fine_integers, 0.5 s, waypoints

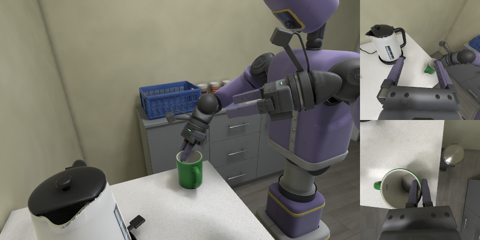R 388 -97 81, 55 10 -83, 19 -98 0, 8. L 340 118 306, 74 -61 -29, -64 -77 0, 68. Camera 557 451 445, -27 -88 -39, -94 32 -7
38835,-9676,8132,-29399,-2761,-8983,823,33955,11836,30616,21082,-7603,15672,6800

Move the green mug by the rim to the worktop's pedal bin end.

39214,-9222,11251,-29370,-2906,-9064,0,33969,11823,30611,21078,-7610,15685,6800
